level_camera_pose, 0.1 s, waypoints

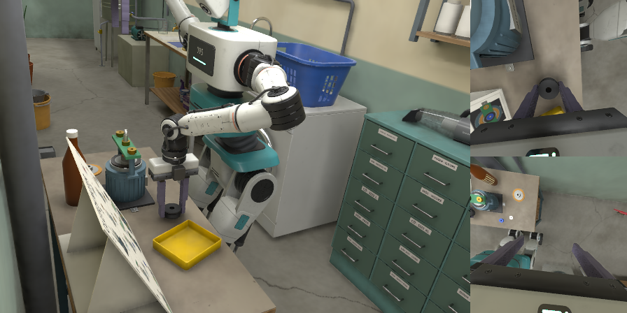R -390 226 1462, 0 100 0, -48 0 88, 128. L -112 641 951, 1 100 0, 87 0 49, 51. Base. Camera 1432, 5 43 90, 99 -11 0
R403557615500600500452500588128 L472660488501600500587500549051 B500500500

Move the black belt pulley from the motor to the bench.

R402557615 L472662488500600500587500550041 B501500500
